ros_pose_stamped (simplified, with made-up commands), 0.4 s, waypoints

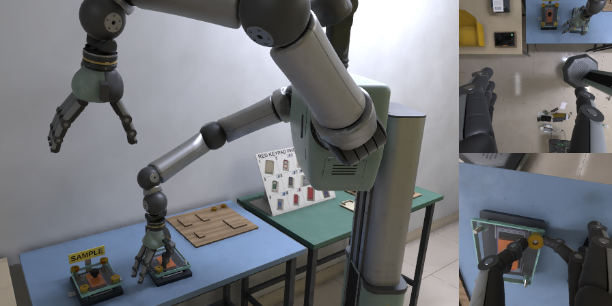R 549 -132 842, -1 -1 -100, 71 70 -1, 21, tips 0 -20 144, 23 86 142, 0 18 147, -23 80 144. L 591 259 1387, 20 -17 -97, -87 -49 -9, 126, tips 0 76 145, 23 -74 147, 0 -74 147, -23 -74 147. Base. Camera 337 1012 1588, -2 -96 -29, -100 1 1
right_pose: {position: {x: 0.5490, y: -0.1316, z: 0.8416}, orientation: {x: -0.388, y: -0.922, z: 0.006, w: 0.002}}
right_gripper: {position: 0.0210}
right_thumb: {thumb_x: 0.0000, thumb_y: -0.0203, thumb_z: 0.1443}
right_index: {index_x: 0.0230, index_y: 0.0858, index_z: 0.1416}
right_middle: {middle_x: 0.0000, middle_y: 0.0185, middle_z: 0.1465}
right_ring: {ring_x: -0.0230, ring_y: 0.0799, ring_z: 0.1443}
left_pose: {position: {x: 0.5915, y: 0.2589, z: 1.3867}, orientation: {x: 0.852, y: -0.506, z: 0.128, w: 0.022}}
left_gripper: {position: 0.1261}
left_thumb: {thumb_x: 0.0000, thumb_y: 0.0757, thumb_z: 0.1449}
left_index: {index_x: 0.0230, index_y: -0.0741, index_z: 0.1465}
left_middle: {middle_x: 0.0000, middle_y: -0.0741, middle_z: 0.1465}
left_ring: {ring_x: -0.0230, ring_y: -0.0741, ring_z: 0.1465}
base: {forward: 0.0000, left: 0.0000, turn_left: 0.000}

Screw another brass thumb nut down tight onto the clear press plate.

right_pose: {position: {x: 0.5482, y: -0.1318, z: 0.8417}, orientation: {x: -0.712, y: -0.702, z: 0.002, w: 0.002}}
right_gripper: {position: 0.0066}
right_thumb: {thumb_x: 0.0000, thumb_y: -0.0134, thumb_z: 0.1421}
right_index: {index_x: 0.0230, index_y: 0.0830, index_z: 0.1433}
right_middle: {middle_x: 0.0000, middle_y: 0.0066, middle_z: 0.1421}
right_ring: {ring_x: -0.0230, ring_y: 0.0790, ring_z: 0.1448}
left_pose: {position: {x: 0.5913, y: 0.2591, z: 1.3867}, orientation: {x: 0.853, y: -0.506, z: 0.127, w: 0.022}}
